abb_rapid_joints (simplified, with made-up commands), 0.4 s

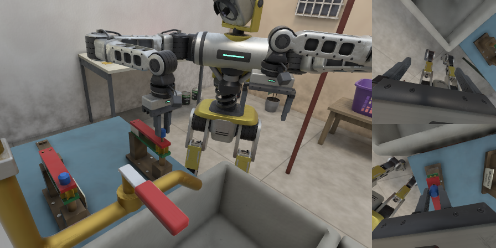R joints 93 48 -90 118 -87 91 12, 380 -165 202, 0 0 -100, 85 -53 0, 22. L joints 109 42 -89 131 -70 92 -91, 294 121 278, 0 0 -100, 0 -100 0, 110. Torso joints 421. Base. Camera 942 42 568, -85 -20 -49, -26 96 6
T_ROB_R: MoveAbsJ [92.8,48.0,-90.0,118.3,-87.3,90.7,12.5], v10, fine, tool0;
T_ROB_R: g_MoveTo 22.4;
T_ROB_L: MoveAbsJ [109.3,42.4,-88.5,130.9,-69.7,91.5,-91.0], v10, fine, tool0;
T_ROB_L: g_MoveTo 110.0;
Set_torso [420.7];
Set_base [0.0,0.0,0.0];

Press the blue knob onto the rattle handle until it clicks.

T_ROB_R: MoveAbsJ [92.4,47.9,-90.2,118.0,-87.7,90.4,12.4], v10, fine, tool0;
T_ROB_R: g_MoveTo 0.0;
